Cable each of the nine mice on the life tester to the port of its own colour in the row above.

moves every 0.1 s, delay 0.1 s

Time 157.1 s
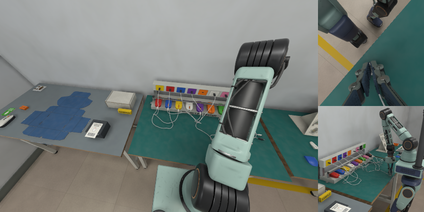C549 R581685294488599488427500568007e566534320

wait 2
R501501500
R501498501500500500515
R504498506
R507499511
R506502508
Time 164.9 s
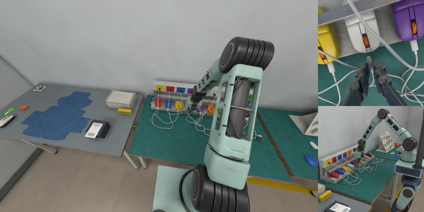C549 R563675384502598517599500484011e557534323

hold
hold
hold
hold
hold
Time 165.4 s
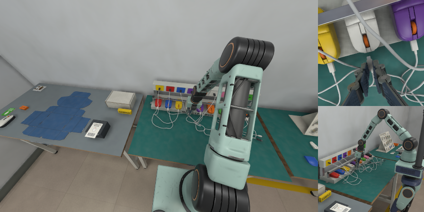C549 R563675384502598517599500484011e557534323

hold
hold
hold
hold
hold
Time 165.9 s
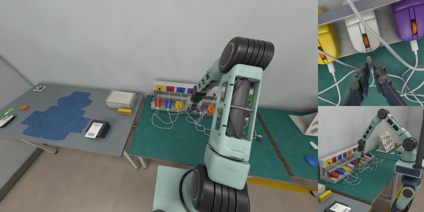C549 R563675384502598517599500484011e557534323

hold
hold
hold
hold
hold
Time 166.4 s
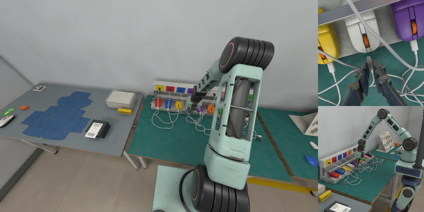C549 R563675384502598517599500484011e557534323

hold
hold
hold
R503500500
R505500501
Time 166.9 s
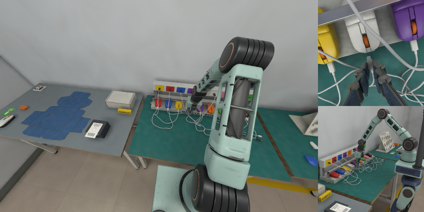C549 R564675384502598517599500484011e557534322

R504500504
R502501506
R502501507
R502500509501500499500
R502500510502500499500
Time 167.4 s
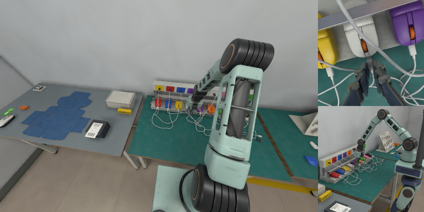C549 R565675386502599517599500484011e558535324

R502500512
R503500514503500500500
R503500514
hold
hold
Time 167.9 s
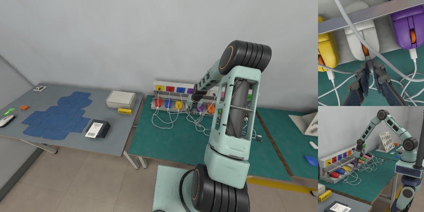C549 R566675389502599517599500484011e559536325

R502500510
R501500506502501499500
R500500502
R500500498500500500500
R500500498
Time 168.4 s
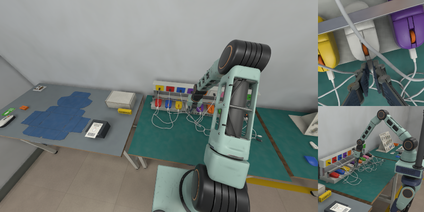C549 R566675387503598518599500484011e558535324

hold
hold
R500500498500500500511
hold
hold
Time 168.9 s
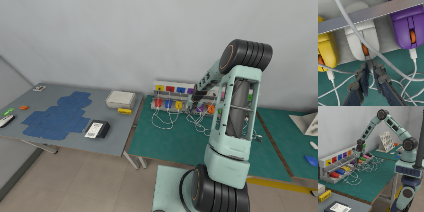C549 R566675387503598517599500484022e558535324

hold
R500497499e503498498
R499491499e503494495
R499482498
R500474496
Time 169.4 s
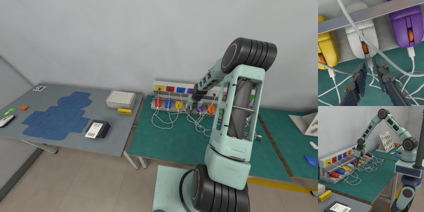C549 R565671386503598517599500484022e559533321

R502470488
R503470476
R506474466499500500505
R513478461
R524483461
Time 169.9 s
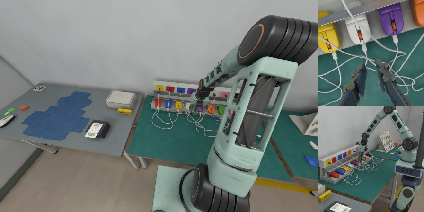C549 R569657372503598517599500484027e559519306

R535489466
R540494473
R540497479500500500500
R533498484
R523499489
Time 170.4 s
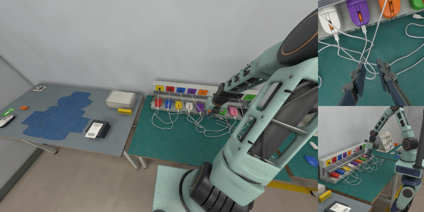C549 R588653358503598518599500484027e569515295

R512500495
R504500498
hold
R500500500
hold
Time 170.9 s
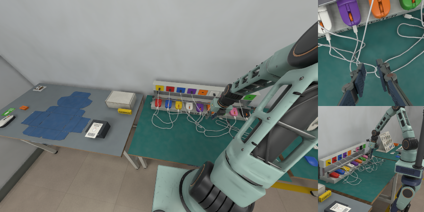C549 R591653357503598517599500484027e570515293

B500499500
B500494499
B500488499
B500482499
B500477498
B500472498
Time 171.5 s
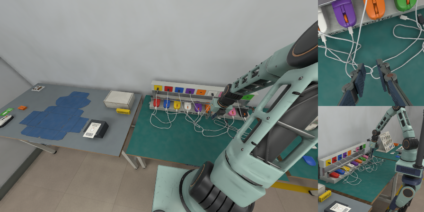C549 R591653357503598517599500484027e572515293

B500469498
B500466498
B500465497
B500465497
B500466497
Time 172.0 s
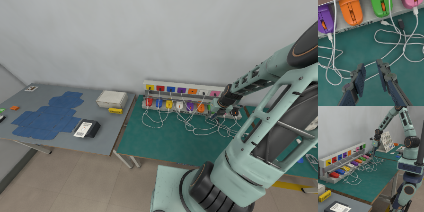C549 R591653357503598517599500484027e572515293

B500468498
B500471498
B500475498
B500481498
B500486499
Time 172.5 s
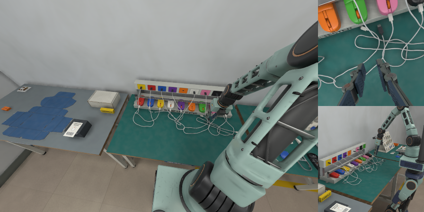C549 R591653357503598517599500484027e571515293

B500492500
hold
hold
hold
hold
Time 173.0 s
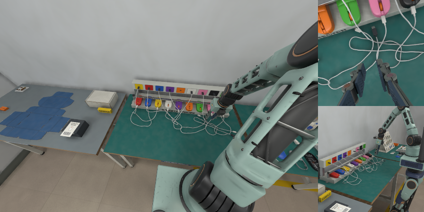C549 R591653357503598517599500484027e570515293

hold
R498502501499504500488
R497505501499510501500
R494511502498519501500
R492515502497526501500
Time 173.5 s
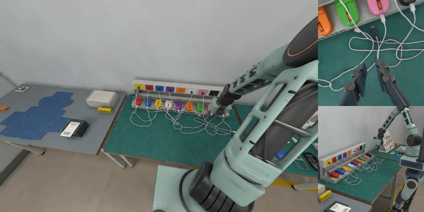C549 R590654357504599516596500473015e568516297

R489517503496531501500
R490517503496533502500
R489517503497533502500
R489518502497533502500
R490520502498531503500
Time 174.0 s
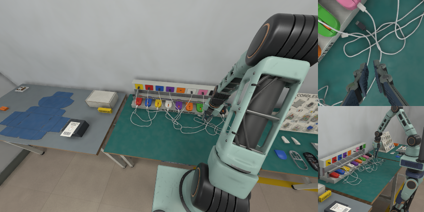C549 R584664359507600506565500424015e558522311

R491523501498528503500
R495527500499518502500
R498529500500508501500
R500527500500503500500
R501522500
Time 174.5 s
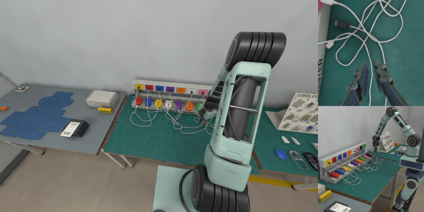C549 R581678359504600501535500406015e557532321

R500518500
R500516500
R501513501501500500500
R501511500
R501506500
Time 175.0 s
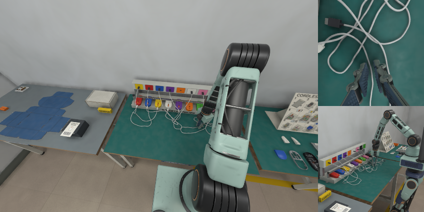C549 R582687359505600502534500406015e560538325

hold
hold
R500503500500500500493
R500503500500500500493
R500502500500500500493
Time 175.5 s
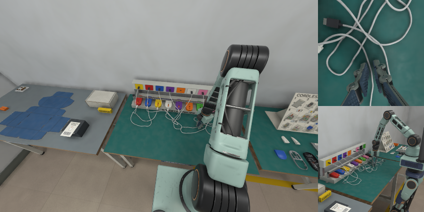C549 R582687359505600502534500406006e560538326

R499501501500500500494
hold
hold
hold
hold
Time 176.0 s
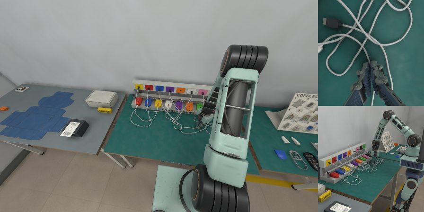C549 R582687359505600501534500406003e560538325

R500501500
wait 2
R494500498
R487500496
R480499494
R477498493500501500500
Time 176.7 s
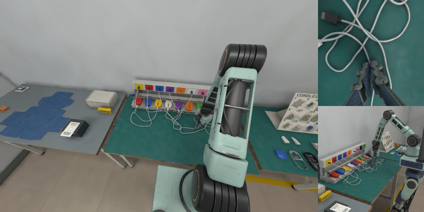C549 R577687358505600502534500406003e557537325

R476497494500502500500
R474498496500503500500
R473499499500504500500
R472499501499505500500
R472499502499506500500
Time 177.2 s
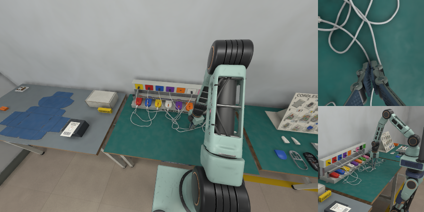C549 R563686356505600501528500404003e545535326

R472499503500507500500
R472500503500507500500
R472500503500506500500
R472500503500506500500
R474500502500506501500
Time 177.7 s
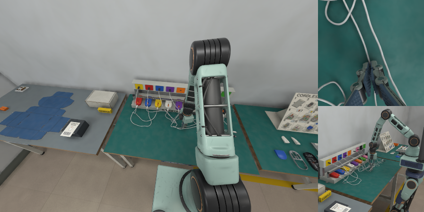C549 R548686358506600501516500401003e532535326

R478500502500505501500
R484499502500504500500
R491499501
R497500501
hold
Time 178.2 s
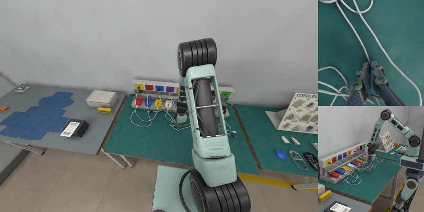C549 R540686359505600501510500401003e526535326

hold
hold
hold
R500500500500500500513
hold
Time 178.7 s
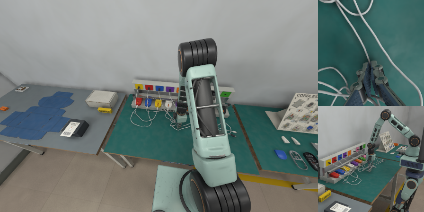C549 R540686359505600501510500401004e526536326

hold
hold
hold
hold
R501498500
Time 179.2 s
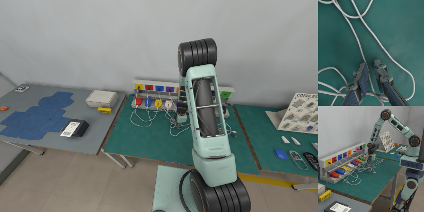C549 R540686359505600501510500401016e526536326

R504494500
R508489501500499500510
R514484502500497499500
R520483504500493498500
R526486507501488497500
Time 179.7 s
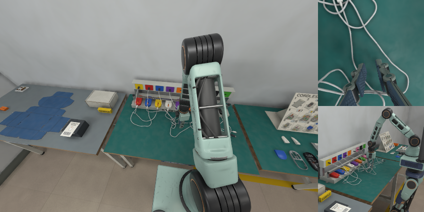C549 R546680360507600501516500401026e528531323

R531489509501484496500
R533491509501483495500
R532491509502483495500
R529491508502484496500
R524493506501487497500
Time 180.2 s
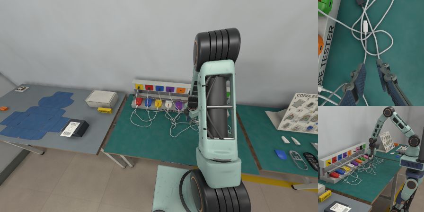C549 R563674365513599507545500411026e536528321

R517495504501491498500
R509497503501495498500
hold
hold
hold
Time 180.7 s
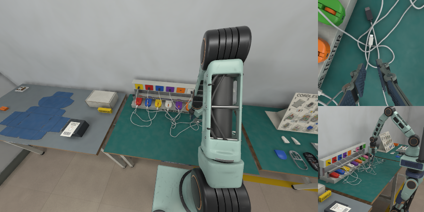C549 R568673366515598509553500415026e539528320

R504502500500503500494
R509504500500507500500
R514506501500512500500
R518508501500516500500
R520509501500517500500
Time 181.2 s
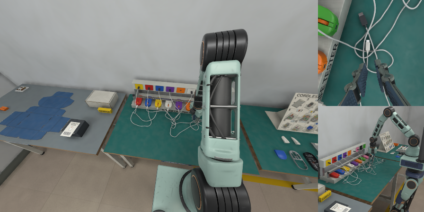C549 R574675366516598507538500408020e540531323

R520510500500517500500
R517510500500514500500
R512512500500510500500
R505513501
R501514502
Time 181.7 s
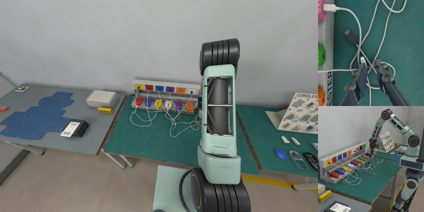C549 R581681366517599503517500401020e542537328

R499509507
R498504510
R498503510
R498504508
R499506504
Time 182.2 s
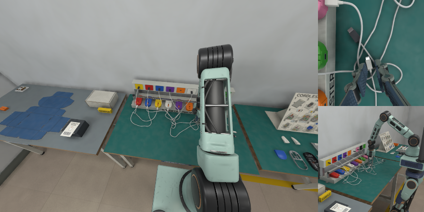C549 R581684371517598503517500402020e542541330

R499507502
R499506501
R499505500
hold
hold
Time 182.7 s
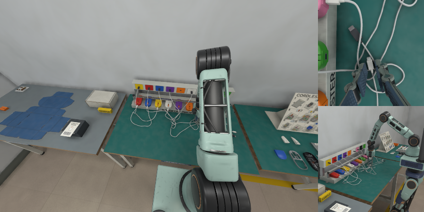C549 R581685371517598503517500402020e542542331

hold
hold
hold
hold
hold
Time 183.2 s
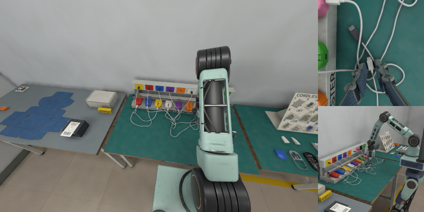C549 R581685371517598503517500402020e542542331

hold
R499505500500501501500
R500505500500501504500e519501499
R501505501499500508500
R501505501499500510500
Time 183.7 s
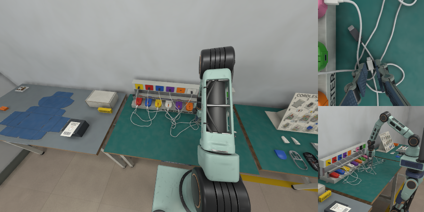C549 R581685371512599501517499401020e548542331

R501505501499500509480
R500504501500500506500
hold
hold
hold
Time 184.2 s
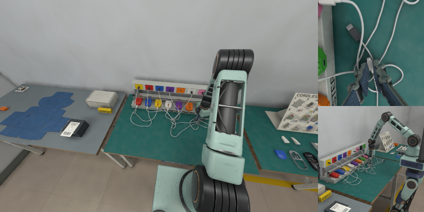C549 R582686371504600500517500401011e556542329

hold
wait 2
R498498501
R498492501
R498484501500498500500
R497477501500495500500
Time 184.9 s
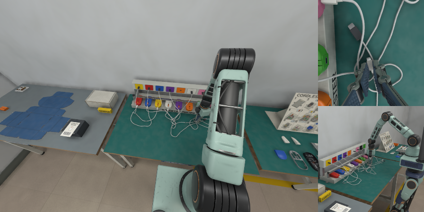C549 R581683371503600501517500401011e555540327

R492480503500488500500
R486488505500479499500
R483495507500473499500
R481499507500471499500
R479500507501469500500
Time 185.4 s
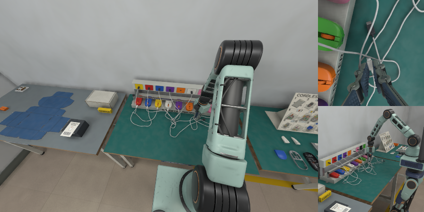C549 R575676374504600502549500413011e553535325

R479500507501469500500
R480500507501470500500
R480501507501471500500
R483505505501476500500
R488510503501483500500
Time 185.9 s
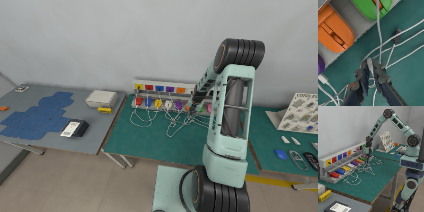C549 R563677378503600506590500456011e553535324

R492514502501490500500
R497516501501495500500
R499515501
R500513500
R500507500500500500500
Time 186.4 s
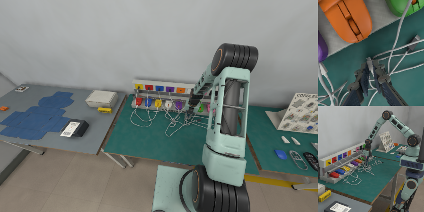C549 R561684378502600507594500465011e554540328

hold
hold
hold
hold
hold
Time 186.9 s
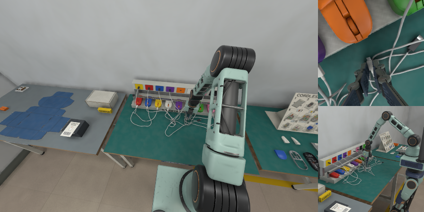C549 R561685378502600507594500466011e554540328

hold
hold
hold
hold
R500500500
